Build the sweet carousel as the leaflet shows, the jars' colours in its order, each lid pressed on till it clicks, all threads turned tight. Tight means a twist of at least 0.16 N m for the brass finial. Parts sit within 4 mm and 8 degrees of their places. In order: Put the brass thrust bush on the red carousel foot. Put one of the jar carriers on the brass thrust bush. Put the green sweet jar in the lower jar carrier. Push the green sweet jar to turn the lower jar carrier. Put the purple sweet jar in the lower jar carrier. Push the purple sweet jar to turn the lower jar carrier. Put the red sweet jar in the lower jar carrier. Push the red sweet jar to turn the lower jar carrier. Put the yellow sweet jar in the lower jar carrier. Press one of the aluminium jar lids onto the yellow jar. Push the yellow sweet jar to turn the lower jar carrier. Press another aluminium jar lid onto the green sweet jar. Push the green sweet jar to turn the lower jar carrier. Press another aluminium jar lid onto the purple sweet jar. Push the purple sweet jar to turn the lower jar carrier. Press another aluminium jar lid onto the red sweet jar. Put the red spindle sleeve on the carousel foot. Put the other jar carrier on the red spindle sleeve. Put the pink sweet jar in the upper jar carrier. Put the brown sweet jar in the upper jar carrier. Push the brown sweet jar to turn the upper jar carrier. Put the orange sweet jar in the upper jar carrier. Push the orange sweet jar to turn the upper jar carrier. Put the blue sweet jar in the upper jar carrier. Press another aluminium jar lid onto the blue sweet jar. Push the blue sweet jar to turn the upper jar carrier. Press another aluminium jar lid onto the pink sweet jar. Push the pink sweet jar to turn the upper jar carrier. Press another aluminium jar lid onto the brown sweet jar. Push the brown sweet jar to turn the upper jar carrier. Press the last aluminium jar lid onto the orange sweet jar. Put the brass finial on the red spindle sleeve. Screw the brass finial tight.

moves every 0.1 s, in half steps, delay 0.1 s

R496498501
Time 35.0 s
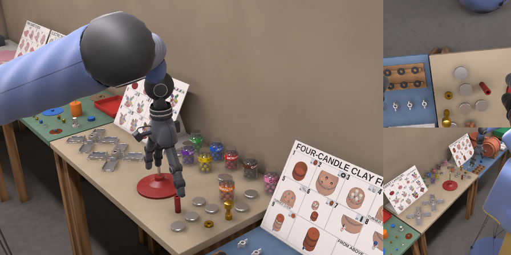C525 R475668541500600500453500588153t500408677i515590678m485590678e467549438

R496492501
R496478501e501486496
R498460501e501468496
R496448501e501458496
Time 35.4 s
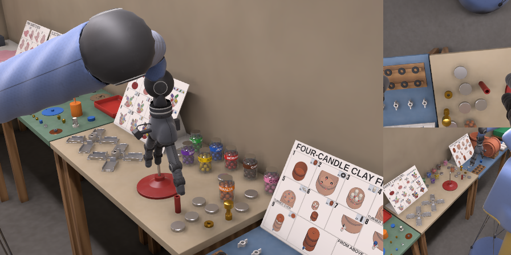C525 R475665541500600500453500588153t500408677i515590678m485590678e467548438

R496448501e499458496
R498452501e499460496
R498464501e501468498
hold
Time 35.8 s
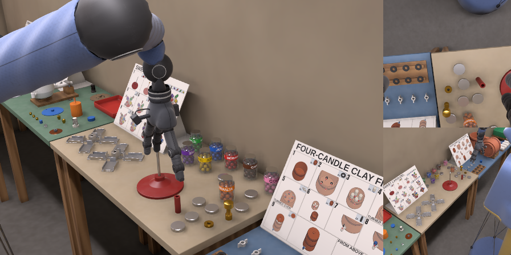C525 R475655541500600500453500588153t500408677i515590678m485590678e467538438

hold
hold
hold
hold
hold
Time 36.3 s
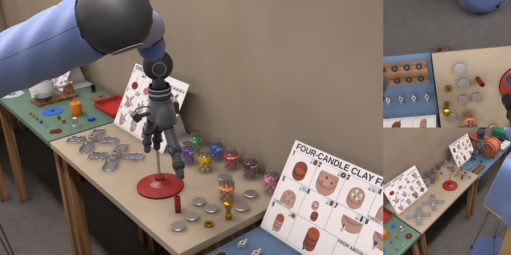C525 R475654541500600500453500588153t500408677i515590678m485590678e467535438

B499507503
B497519507
B494533512
B492546517
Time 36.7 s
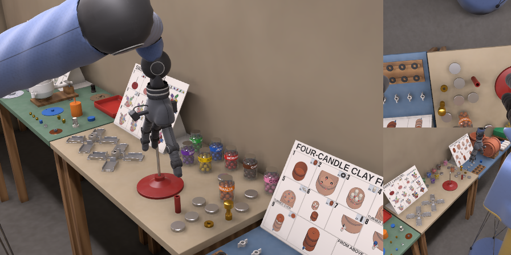C525 R472654546499600501452499588153t500408677i515590678m485590678e466535442

B490555520
B489559522
B489558522
B490554520
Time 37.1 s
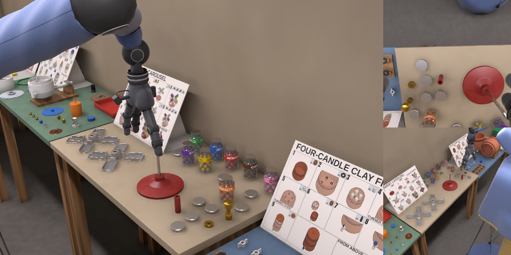C525 R456654576500600500446500584153t500408677i515590678m485590678e458535469

B492546517
B494534513
B497519508
hold
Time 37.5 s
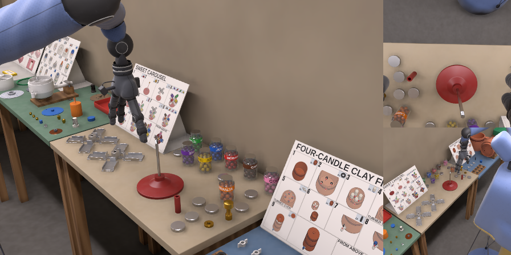C525 R443654596500600500443500582153t500408677i515590678m485590678e449536490

hold
hold
hold
hold
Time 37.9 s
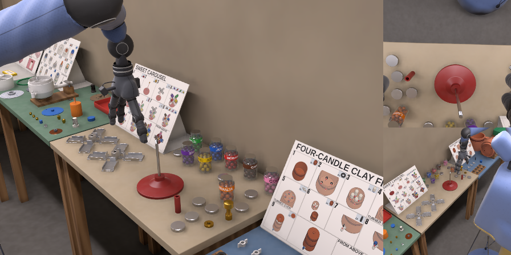C525 R444654596499600500442499582153t500408677i515590678m485590678e448536493

R493494506
hold
hold
hold
